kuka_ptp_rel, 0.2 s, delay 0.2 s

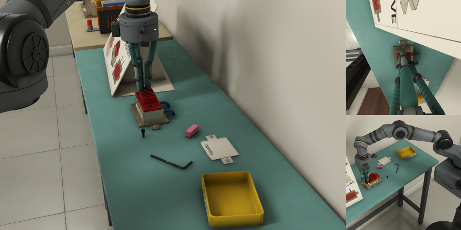R joints -17 -39 64 54 -21 74 -94, 490 452 67, 0 -1 -100, 77 63 -1, 12. Torso joints 848. Base. Camera 297 -572 550, 23 84 -49, 96 -27 -2

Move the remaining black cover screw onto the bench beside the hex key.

PTP_REL {A1 0.17, A2 -0.17, A3 -1.60, A4 0.84, A5 -0.30, A6 0.84, A7 -5.21}
GRIP(0.0)
